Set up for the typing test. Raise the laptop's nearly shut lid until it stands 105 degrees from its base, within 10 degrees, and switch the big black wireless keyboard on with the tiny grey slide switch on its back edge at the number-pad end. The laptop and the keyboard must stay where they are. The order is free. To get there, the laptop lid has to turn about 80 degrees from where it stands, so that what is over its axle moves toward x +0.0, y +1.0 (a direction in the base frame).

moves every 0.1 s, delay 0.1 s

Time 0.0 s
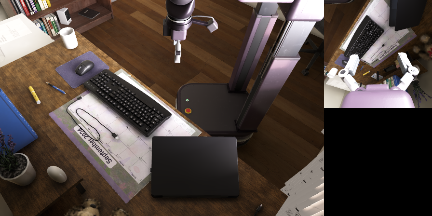C553 R514618394500600499499499400070e526569416

hold
R508500500497500502500
R520499499493500504500
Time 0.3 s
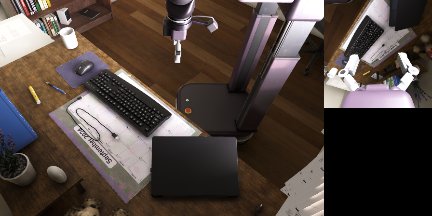C553 R515618394499600498499498400070e528569416

R531498499490500506500
R535497500487500507500
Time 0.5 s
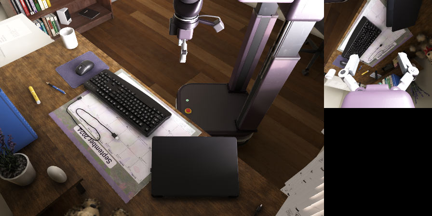C553 R520618394497600493499493400070e531569418

R535496501486500506500
R532495502487501505500
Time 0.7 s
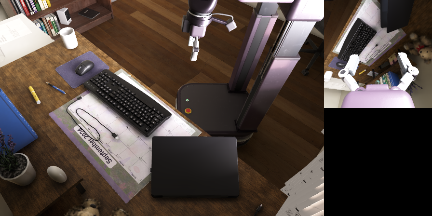C553 R528617394491598483500483401070e540569423

R522496501491500503500
R509498500496500501500
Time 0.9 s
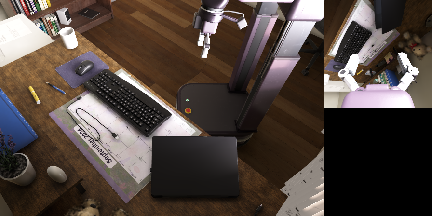C553 R534616395488596475500474403070e548569429

hold
R499500500
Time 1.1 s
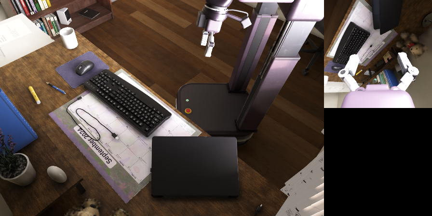C553 R535616394488595473500473404070e551569430

hold
R500501500
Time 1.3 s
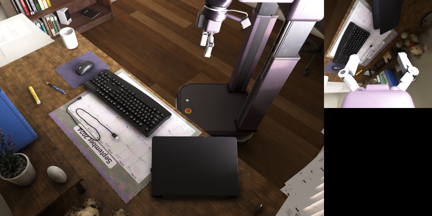C553 R535616395488595473500473404070e551569431

R500503500
R500507500e500507500
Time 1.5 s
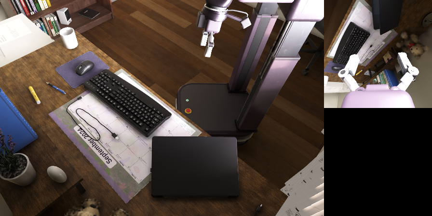C553 R535616394488595473500473404070e551569430

R500511500e500511501
R500514500e500515500
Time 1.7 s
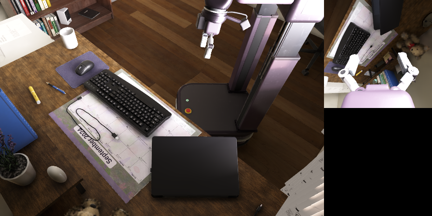C553 R535618395488595473500473404070e551571430

R500518500e500518500
R499521500e500520500
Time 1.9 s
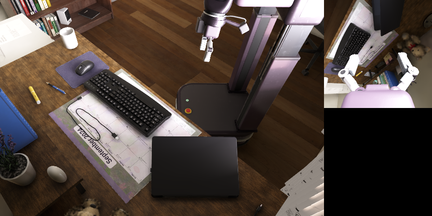C553 R535622394488595473500473404070e551576430

R499524500e499522500
R500527500e499522499
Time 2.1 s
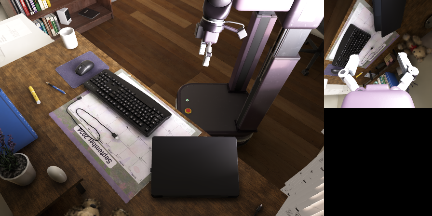C553 R535627394488596473500473404070e550581430

R500528500e499522499
R500528500e500522499
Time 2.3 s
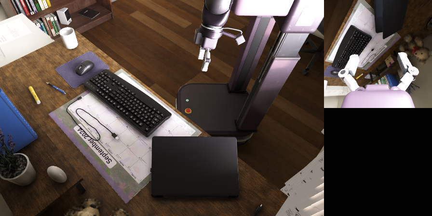C553 R535632394488596474500473404070e550586430

R500528500e500522500
R500529500e500522500
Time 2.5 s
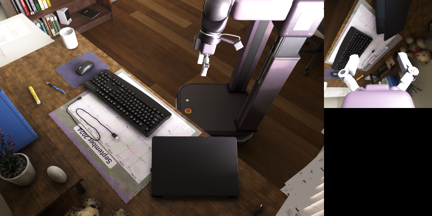C553 R535637394488596474500474404070e550591430

R500528500e500522500
R500528500e500522501
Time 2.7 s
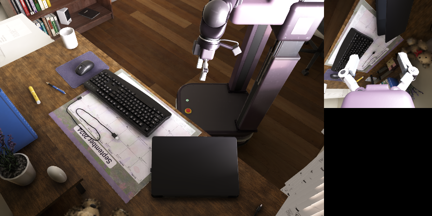C553 R535641394489596474500474403070e550593430

R500527500e500522501
R500527500e500522500
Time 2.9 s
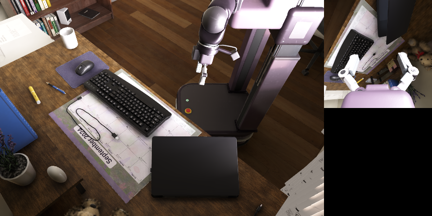C553 R535646394488596474500474404070e550598430

R500528500e500522500
R500528501e500522500
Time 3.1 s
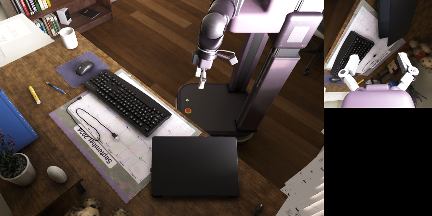C553 R535652394488596474500474404070e550606430

R499528500e500522500
R499528500e499522500
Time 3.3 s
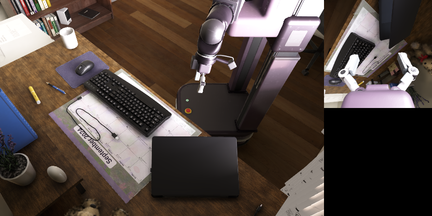C553 R535656395488596474500474404070e550608430

R500529500e500522500
R500529500e500522500
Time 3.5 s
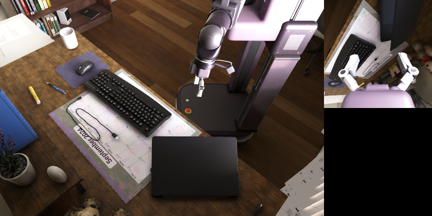C553 R535661394488596474500474404070e550613430

R500527500e500522500
R500527500e500522501
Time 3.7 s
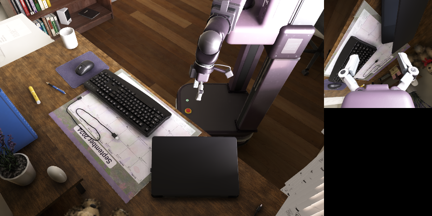C553 R535667394488596474500474404070e550621430

R500527500e500522500
R500527500e500522500
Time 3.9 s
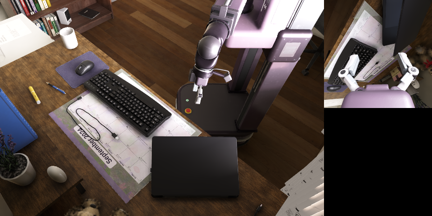C553 R535672394488596474500473404070e550626430

R500529500e500522500
R500528500e500522500
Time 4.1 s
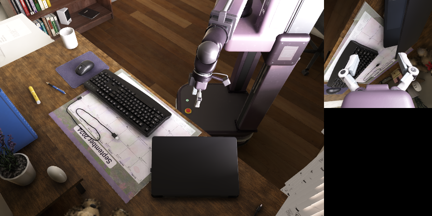C553 R535676394488596474500474404070e550628430

R500528500e500522500
R500527500e500522501
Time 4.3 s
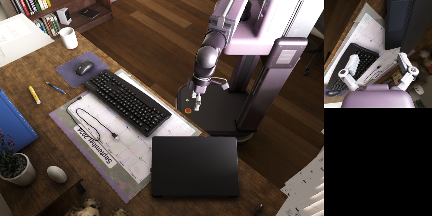C553 R535681394488596474500474404070e550633430

R500527500e500522500
R500528500e500522500
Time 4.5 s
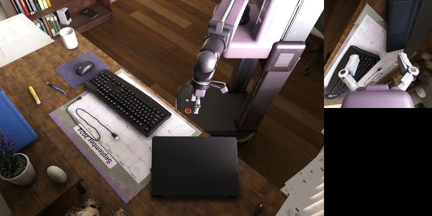C553 R535686394488596474500474404070e550638430

R499528500e499522500
R499528500e500522500
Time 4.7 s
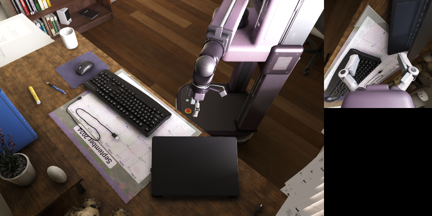C553 R535692394488596474500474404070e550646430

R500527500e500522501
R500527500e501522501
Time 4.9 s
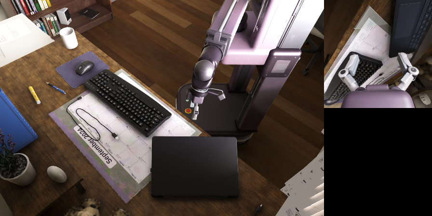C553 R535697394488596474500474404070e550651430

R500525501e501522501
R500522501e501522502
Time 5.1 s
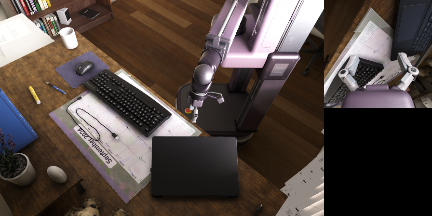C553 R535702394488596473500473404070e550656430

R500517500e501518502
R500511500e500512500
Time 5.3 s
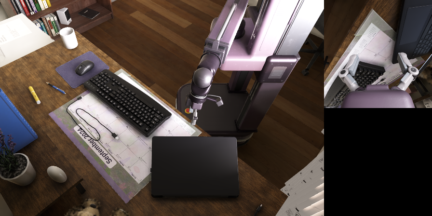C553 R535706395488595473500473404070e551658430

R500506500e500507500
R500503500e500503500
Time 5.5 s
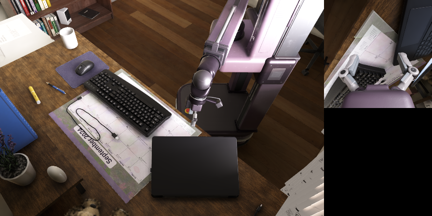C553 R535708395488595473500473404070e551661431

hold
hold
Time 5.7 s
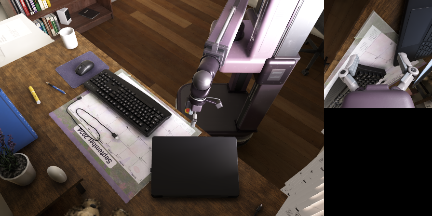C553 R535708394488595473500473404070e551662430

R499496488493501503500
R498491475485502505500
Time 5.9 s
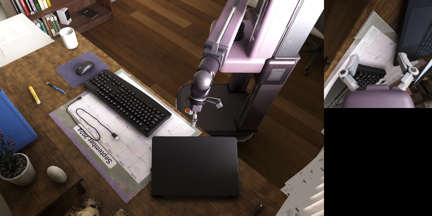C553 R535708394487595472500472404070e551662430

R498487470482502505500
R498485468482502505500
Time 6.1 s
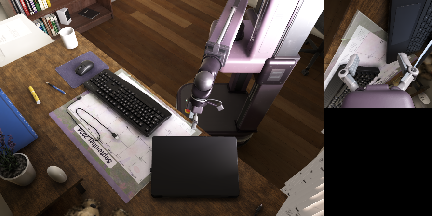C553 R535705386483589458500457410070e552662430

R499486462485502504500
R500489456488501502500
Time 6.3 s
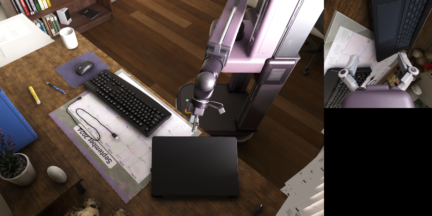C553 R535702378479583448500447415070e553661427

R499493454492500501500
R498494456494500500500
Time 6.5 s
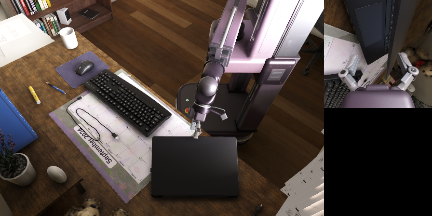C553 R535700368479580443500442419070e553661419

R499492465492500500500
R500488475489500501500
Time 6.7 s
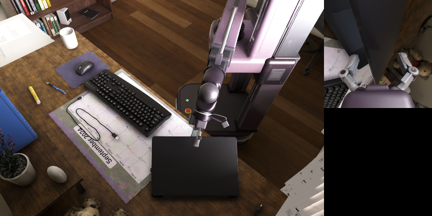C553 R535699360479577439500438422070e553661413

R500483485485501503500
R500479489482502503500
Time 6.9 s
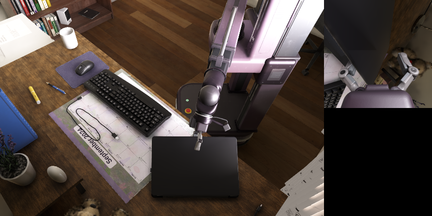C553 R535697357478572434500433426070e553661413

R500476489482503502500
R500474488481503502500
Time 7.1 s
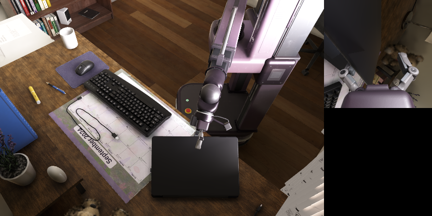C553 R535692356475562426500423436070e554662415

R500473486481502502500
R501472483481501502500
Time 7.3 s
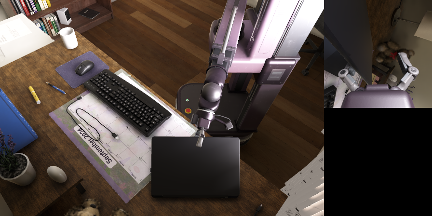C553 R535687353473551419500415447070e555661416

R500471477481501501500
R500471471481501500500
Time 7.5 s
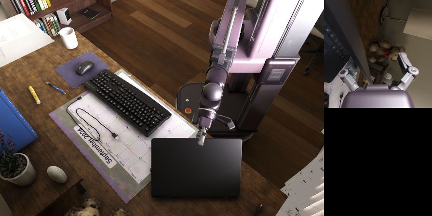C553 R535680348471537411500408462070e556662415

R500473466483500500500
R499476462485499500500
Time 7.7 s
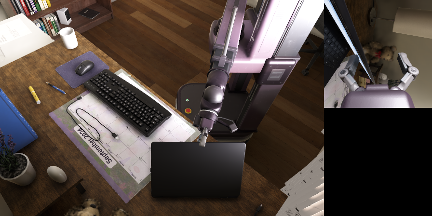C553 R535675343471528408500404471070e556662413

R499481460488499500500
R499485458491499500500
